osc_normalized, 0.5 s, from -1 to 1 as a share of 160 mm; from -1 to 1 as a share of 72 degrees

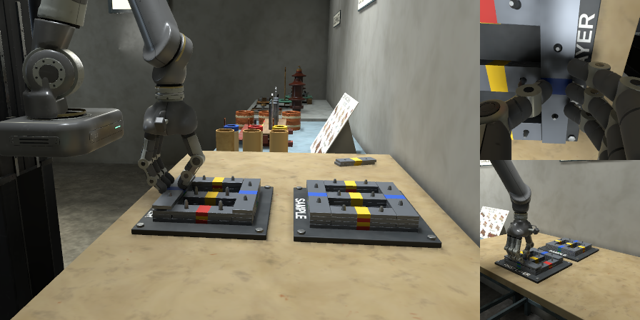R 370 -98 69, 0 1 -100, -100 -1 0, 15, tips 0 -22 177, 30 17 178, 0 17 178, -30 17 179. Base. Camera 631 -979 334, -12 96 -24, 99 13 -1

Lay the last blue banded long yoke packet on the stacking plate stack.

[0.001, -0.001, -0.029, 0.000, 0.000, 0.000, 0.99, 0.000, -0.098, 0.040, 0.000, 0.065, 0.019, 0.000, 0.061, 0.020, 0.000, 0.067, 0.021, 0.000, 0.000, 0.000]
